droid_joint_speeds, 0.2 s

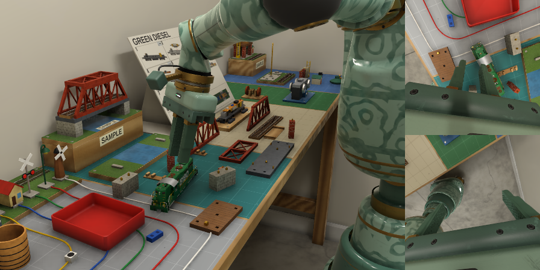R joints 23 128 -17 128 147 -85 46, 296 -415 292, 0 0 -100, 0 -100 0, 110. L joints 74 105 -88 135 93 -89 133, 272 476 114, 9 20 -98, 95 -32 2, 27. Torso joints 368. Base. Camera -243 1011 421, 61 -71 -34, -76 -65 0

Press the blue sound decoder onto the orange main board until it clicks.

[-0.01, 0.00, 0.01, -0.01, 0.01, 0.00, 0.00, 0.00, 0.14, 0.38, -0.38, -0.42, -0.15, 0.27, 0.10, 0.76, -0.002, 0.000, 0.000, 0.00]
